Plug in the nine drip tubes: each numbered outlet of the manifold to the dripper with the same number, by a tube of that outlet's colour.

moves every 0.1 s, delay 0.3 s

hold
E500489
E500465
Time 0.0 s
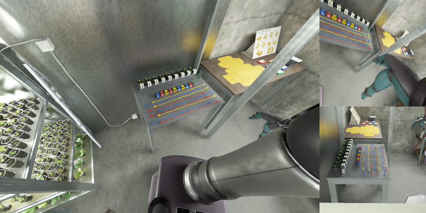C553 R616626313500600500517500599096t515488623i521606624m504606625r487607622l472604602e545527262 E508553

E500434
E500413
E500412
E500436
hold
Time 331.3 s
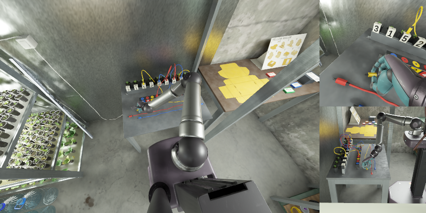C557 R447713380462592493480500598000t510534607i519553610m506545563r490543555l478542550e539606360 E488558

hold
hold
R501500499
hold
R501499499
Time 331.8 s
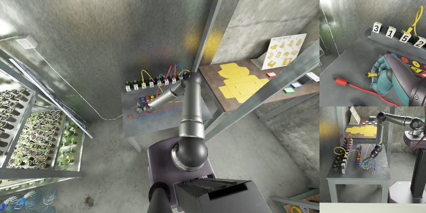C557 R448713380462592492480500598000t509534607i519553610m506545563r490543555l478542550e539605360 E488558

hold
hold
hold
Rt504508497i502490494
Rt500501499i500498499
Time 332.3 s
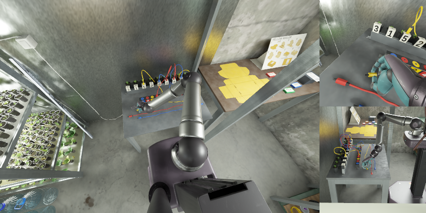C557 R448713380462592492480500598000t509534607i519553610m506545563r490543555l478542550e539605360 E488558

Rt500498500i500501500
R500500500t500496500i500503500
Rt501493500i499511499m500500502r500499501l500499501
Rt505489500i499514497m500499506r501497503l501497503
Rt507492501i499510498r500499505l500499504
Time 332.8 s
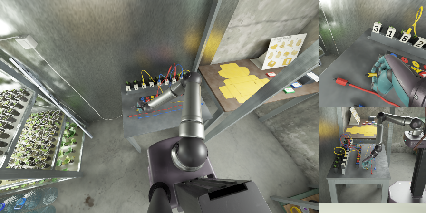C557 R448713380462592492480500598001t508533607i518554611m506545563r490543555l478542550e539605360 E488558

Rt507499500i500503499m500500506r500499504l501498504
Rt505505499i500499500m500500506r500499506l501499505
Rr500499505l501499504
Rr500500505l500500503
Rm500500501r500500502l500500502
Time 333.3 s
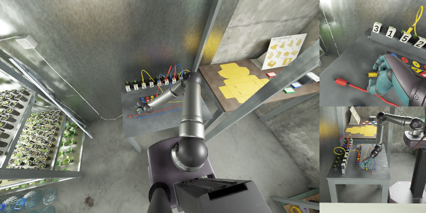C557 R447713380462592492480500598018t514523608i517567608m506544569r490541560l478540554e539605360 E488558

R501496498r500500501
R502488496
R503479494
R503471493
R503471493
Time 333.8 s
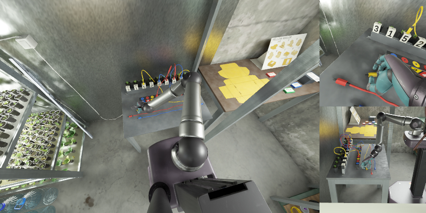C557 R448713380462592492480500598012t517528606i518566608m506544574r490540566l478539559e539605360 E488558

R502479495
hold
hold
hold
hold
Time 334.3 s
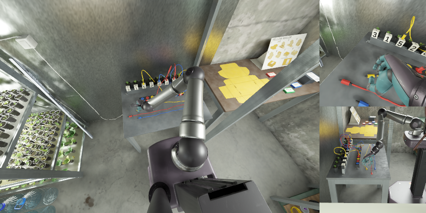C557 R448703378462592493480500598012t517528606i518566608m506544574r490540566l478539559e540596359 E488558

R501503501500493500500
R501506504500486500500
R501508505500480500500
R501508505500478500500
R501508503500477500500
R501509502500477500500
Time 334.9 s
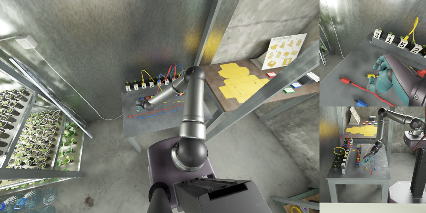C557 R448704378462592490475500597012t517528606i518566608m506544574r490540566l478539559e540595358 E488558

R501510502500479500500
R501512502500482500500
R501513501500487500500
R501514500
R501512499
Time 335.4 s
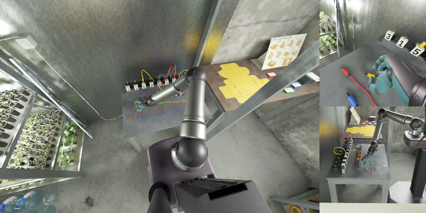C557 R448708380468592478444500583012t517528606i518566608m506544574r490540566l478539559e542597358 E488558

R501510499
hold
hold
R500500500
hold
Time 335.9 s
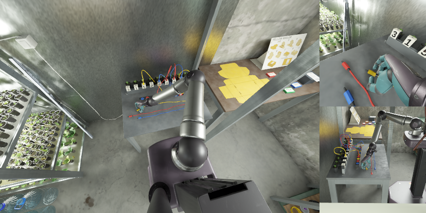C557 R449713380470592475437500578012t517528606i518566608m506544574r490540566l478539559e543602359 E488558

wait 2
Rt500505500i500495500
hold
Ri501495500
Ri501494500
hold
Rt500501500i500494500
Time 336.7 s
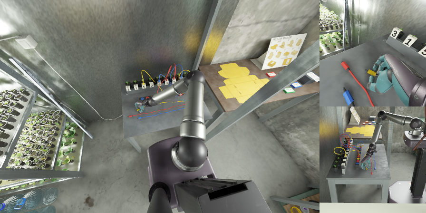C557 R449714380470592475437500578007t517531606i518563608m506544574r490540566l478539559e543603359 E488558

Rt501500499i500498498
Rt501504498i501496497m500500498r500500498l500501498
Rt501508496i501493495m500500497r500500497l501500497
Rt501508496m500500497l501501497
Rt501509496i502491496m500500497r500500497l501501497
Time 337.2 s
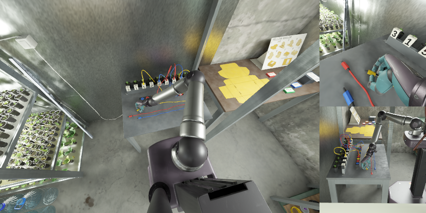C557 R449714380470592475437500578003t517532607i518557609m506544574r490540566l478539559e543603359 E488558

Rm500500497r500500497
Rm500500497l500500498
Rm500500497r500500497l500500498
Rm500500497l500500498
hold
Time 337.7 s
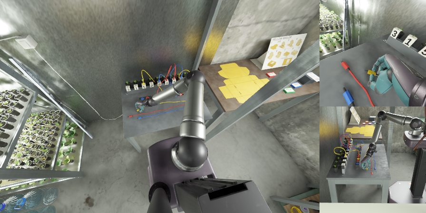C557 R449714380470592475437500578001t518534606i519557608m507544569r490540561l479540555e543603359 E488558

R501498499m500500497r500501498l500501498
R501496499
R501493499
R500490499m500501499r500501499l500501499
R500489500
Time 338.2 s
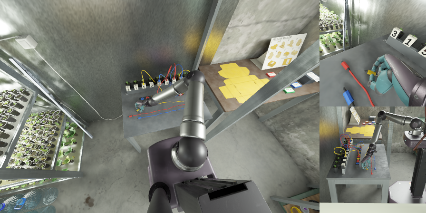C557 R449714380470592475437500578001t518534606i520557608m507544565r490540558l479540552e543603359 E488558

R500491500
R501494499r499501499
R501497499
hold
hold
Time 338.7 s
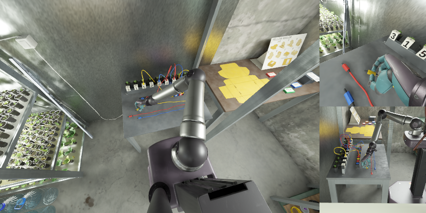C557 R449711380470592475437500578001t518534606i520557608m507545563r490542557l478542551e542599359 E488558

R502489500t501511494i501488493
R504477500502501500500t502520488i503480486m500500501r500500501l501499501
R507462500509502497500t504527481i504475478
R509454500516503495500t505527480i503475478e497452487
R509452500522504491500t506528479i505474478m500500499r500501499l500501500e486444484
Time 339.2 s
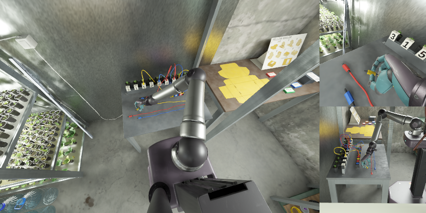C557 R449710380470592475437500578001t518534606i521557608m507545563r490542556l478542551e542598358 E488558

R508456500525505488500t505528480e475446483
R508460501527507486500e463447482
R508463502527508485500
R509464506526509484500
R511465509524510482500
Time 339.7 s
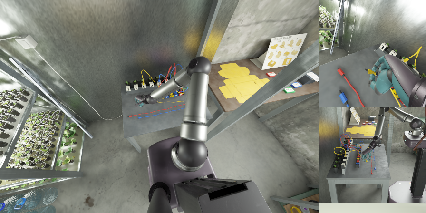C557 R452692381479598500441488579000t518536606i519557608m507545563r490543556l478542551e540580354 E488558

R513467513522510480500
R515470517519511478500e454473475
R517476522518512476500e458484481
R519482526517512475500
R521489528516512474500
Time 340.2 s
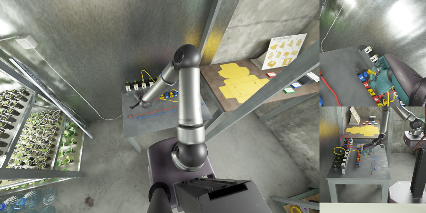C557 R457678386505594533446475580000t518536606i519557608m507545563r490543556l478542551e521562345 E488558

R522495529514512474500
R522502529511511473500
R521507529509510472500
R521514527506509470500
R521519525505509470500
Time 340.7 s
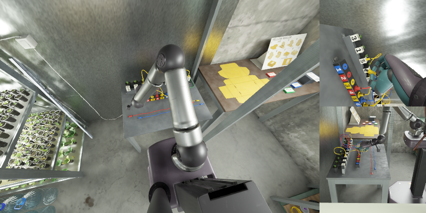C557 R466672396538579547450475583000t518536606i519557608m507545563r490543556l478542551e506559341 E488558

R521527522503508469500
R520533519502506470500
R518540514501504475500
R515542509500503482500e481553512
R511537505500502489500
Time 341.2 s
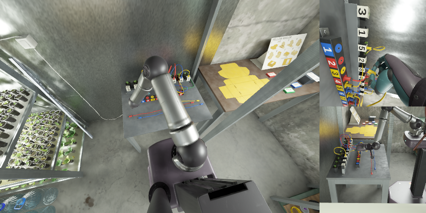C557 R477678408575549545454490588000t518536606i519557608m507545563r490543556l478542551e492572344 E488558

R507529502
R503519501
R502513499t504527480i507473477
R501508500
R501506499
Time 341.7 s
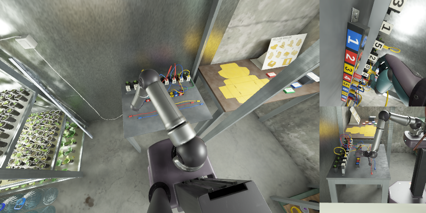C557 R482692411585532542456500590000t518536606i519557608m507545563r490543556l478542551e484591348 E488558

hold
hold
hold
hold
hold
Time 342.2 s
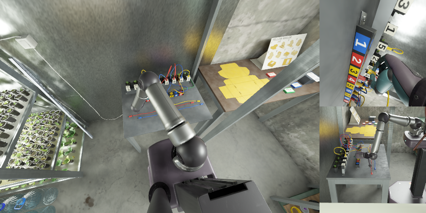C557 R482695411585532542456500590000t518536606i518557608m507545563r490543556l478542551e484594349 E488558

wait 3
R503500500499500499500
R504502500498500497500
R505504500497500497500
R504505500497500497500
R502505500
R501505500
R501504499
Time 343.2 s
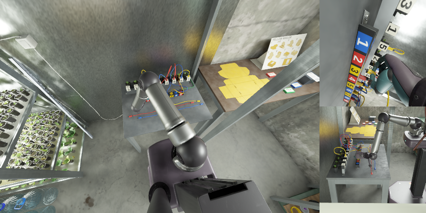C557 R483696411586531541456503590000t518536606i518557608m507545563r490543556l478542551e484595349 E488558

R501503499
R500502498
R499502498
R499503498
R499505497
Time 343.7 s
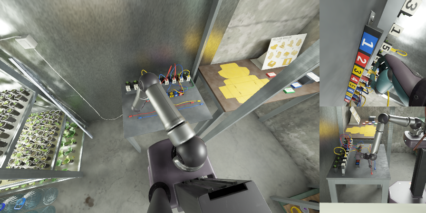C557 R483698411586531541456505590000t518536606i518557608m507545563r490543556l478542551e483597349 E488558

R500506497
R501507497i507472476
R501507497
hold
R501504497
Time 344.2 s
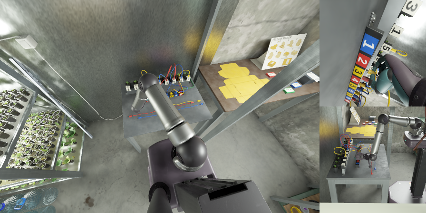C557 R482699411586530541456504590000t517536606i518557609m507545563r490543556l478542551e483598349 E488558

hold
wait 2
R501502496502500505500
R502501495505500509500
R502500495505500509500
R501501495
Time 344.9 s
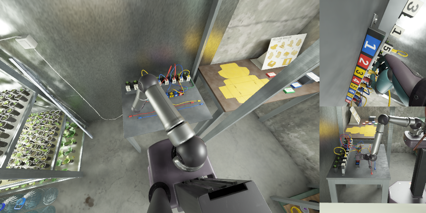C557 R482700411586530541456504590000t517536606i518557609m507545563r490543556l478542551e483598349 E488558

R501503496t504526481i507472475
R501505497
R501507496
R501509496
R502511495
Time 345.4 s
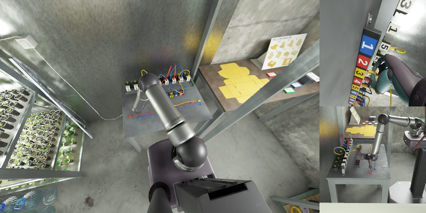C557 R483700410583535543456496590000t516537606i518558609m507545563r490543556l478542551e483598349 E488558

R502513494
R503515493t507525480i507471476
R503516493
hold
R504511494
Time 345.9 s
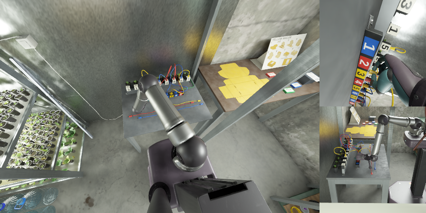C557 R482701411583535543456494590000t513538605i518559609m507545563r490543556l478542551e483599350 E488558

hold
hold
hold
R502504498t507518488i506475484
R501498501t503507497i502490496
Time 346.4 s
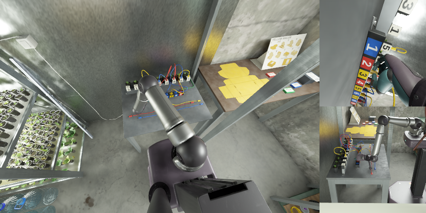C557 R482702410583535543456494590000t512539605i518560609m507545563r490543556l478542551e482601350 E488558

R501497501t500499500i500501500
R500496500t500497500i500503500
R494490496t499495500i499506500
R487480491500500500500t502490500i499508499m500499505r500498503l501498503
R486463487500500501500t503491501i499504499m500498507r500499503l500499503
R492449486499501502500t504495501i500501499m500499509r500498506l501498505
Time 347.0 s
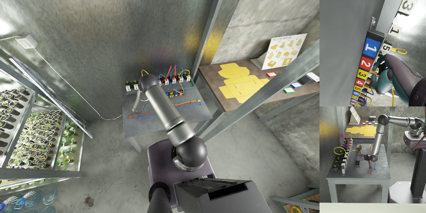C557 R482702410583536543456496590002t513536605i518562609m507545563r490543556l478542551e483599350 E488558

R505438489499503503500i500498500l500499502e519443492
R517435492498504504500m500501504l500500502
R530436495497506506500t501501500i500499500r500500502l500500502
R540440497496507507500r500500502
R549447498496508508500r500500502
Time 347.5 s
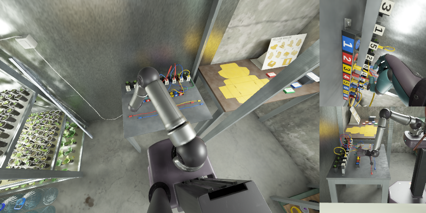C557 R479685406583538541457496590012t516527606i517566608m507543572r490541562l478540556e484586346 E488558

R556454498495509509500r500500502l500500502
R562462498496509509500
R566468498496509509500m500500501l501500501
R569475497496509509500l501499501
R571480497496510509500
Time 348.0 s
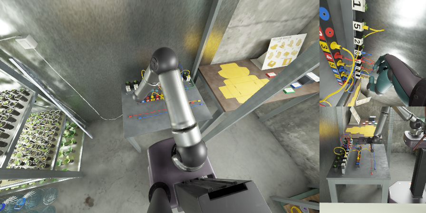C557 R496664404582548531467497594011t517528606i517566608m507544574r490541565l478540559e500562341 E488558

R572486497497510510500e543476480
R572490498497509510500e542480482
R573495498497509510500e539485483
R573498497497509510500e536488485
R573502497498509510500
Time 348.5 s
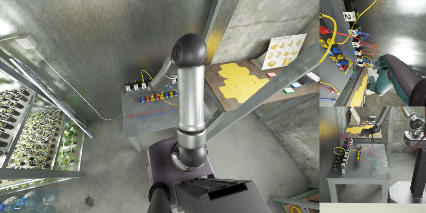C557 R523655403578560518479498598011t517528606i517566608m507544574r490541566l479539560e518547332 E488558

R573506497498509510500
R572511497499509510500
R571516498499509510500
R568523497499509510500
R565529497499509510500e538516510
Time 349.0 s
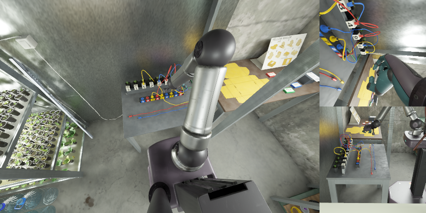C557 R551656401570571506492499600011t517528606i517566608m507544574r490541566l479539560e532542325 E488558

R561537497499509510500e541523515
R555544497500508509500e544530518
R547551498500507507500e543537521
R538555498500505506500
R528551498
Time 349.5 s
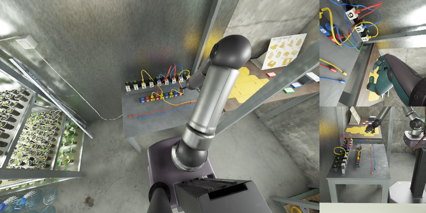C557 R575665399561579498503500600011t517528606i517566608m507544574r490541566l479539560e546547327 E488558

R519543498501502502500
R510531498501501501500
R505521499
R502513499
R501508499
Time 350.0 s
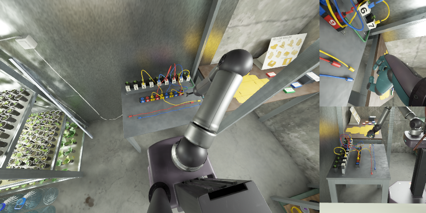C557 R590687398554584494511501599011t517528606i517566608m507544574r490541566l479539560e561561335 E488558

R500505499
R500503499
hold
hold
R499500499
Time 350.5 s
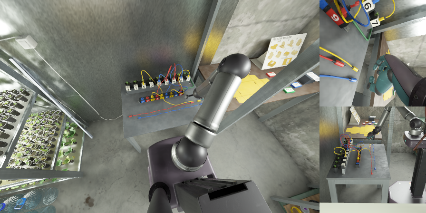C557 R591692398554584494511500599011t517528606i517566608m507544574r490541566l479539560e564566337 E488558

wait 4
R499500499
hold
hold
R499509500500501500500
R498520502500503500500
R498532504500505500500e502530518
R498538506500507500500e502537520
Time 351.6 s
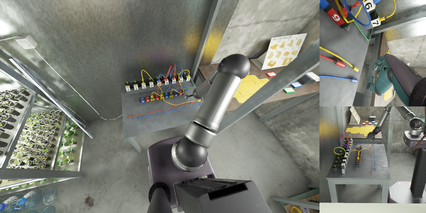C557 R591693398554584494511500599011t517528606i517566608m507544574r490541566l479539560e564567337 E488558

R499537505500506499500
R499533503500505500500
R499526501
R499520500
R499515499
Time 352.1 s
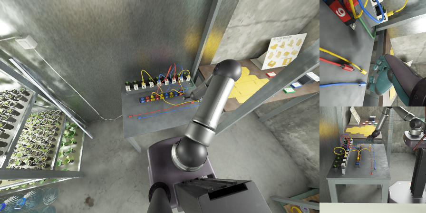C557 R590705400553584490517501598011t517528606i517566608m507544574r490541566l479539560e565578343 E488558

R500510500
R500506499
R500503499
hold
R499502499500500500500
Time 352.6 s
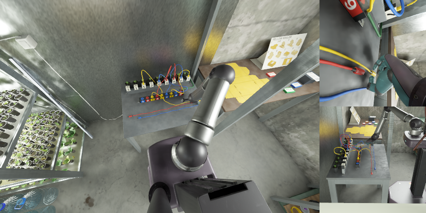C557 R590713400553584489520501598011t517528606i517566608m507544574r490541566l479539560e565585347 E488558

hold
hold
Rt501499501i500501501
Rt501505501i501496501
R499501498
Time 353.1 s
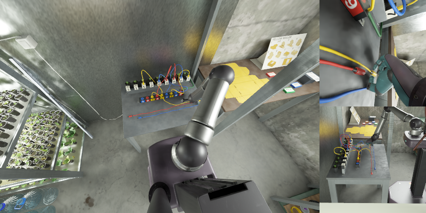C557 R590713401553584489520500598011t517528606i517565607m507544574r490541566l479539560e565586347 E488558

Ri500495500
Rt500503500i500495500
Ri500495500
Rt501498499i501495500
Rt501500499i500498499m500500499
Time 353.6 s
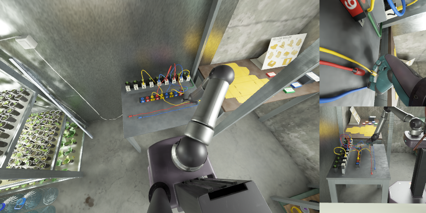C557 R590713401553584489520500598006t517532607i518563608m507544574r490541566l479539560e565586347 E488558

Rt501505497i501494497m500500497r500500498l500500498
R500500498t501510496i501492496r500500497l501500497
R500497498m500500497
R500494499t501508497i501492497m500500497r500500497l501501497
R500490499t501508497i502491496m500500497r500500497
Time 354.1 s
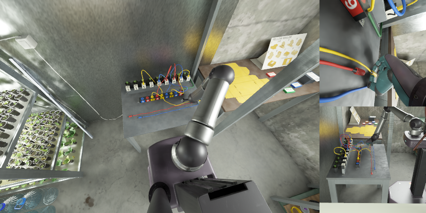C557 R590713400553584489520500598004t517532606i518559607m507544574r490541566l479539560e565586347 E488558

R500489499t501505498i501494497m500500497l500500498
R499491499t501503499i501496498m500500497r500500497l500500498
Rm500500497l500500498
Rt500503499m500500497r500501497l500501498
R500498499m500500497l500501498
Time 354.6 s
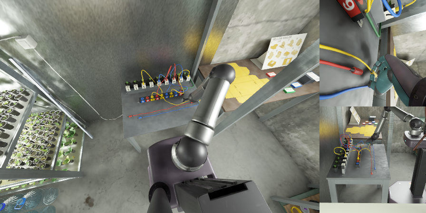C557 R590711400553584489520500598001t518535605i519558608m507544568r490540561l479540555e564584346 E488558

hold
hold
Rm500501500r499501499l500501500
hold
hold
